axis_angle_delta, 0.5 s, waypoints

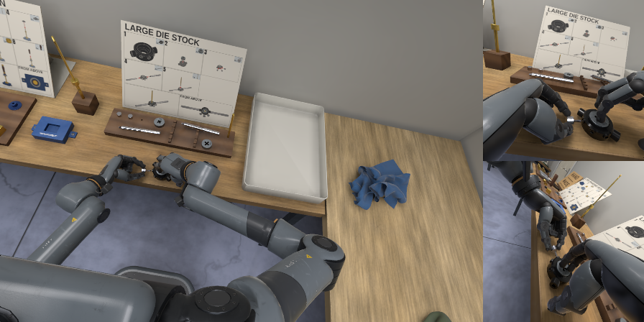R 470 -31 36, 9 12 -99, 50 86 15, 60, tips 17 8 124, 27 83 124, 6 86 124, -13 40 67. L 474 73 20, 34 -69 -64, -92 -37 -9, 3, tips 16 -32 124, 25 -59 125, 6 -44 67, -13 -42 60. Base. Camera 112 -178 882, 48 -8 -87, 15 -97 18

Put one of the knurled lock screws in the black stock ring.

right position: -0.1 -0.2 -1.2; rotation: -0.82 0.52 -0.24 2.2; gripper: 6.1; thumb: 0.0 0.0 0.0; index: 0.0 0.5 0.1; middle: 0.0 0.0 0.1; ring: 0.0 0.0 0.0
left position: 0.2 -0.1 0.0; rotation: 0.80 0.32 0.51 2.9; gripper: 0.0; thumb: 0.2 -0.5 -0.1; index: 0.0 0.5 -0.1; middle: 0.0 0.0 0.0; ring: 0.0 0.0 0.0
base: 0.0 0.0 0.0
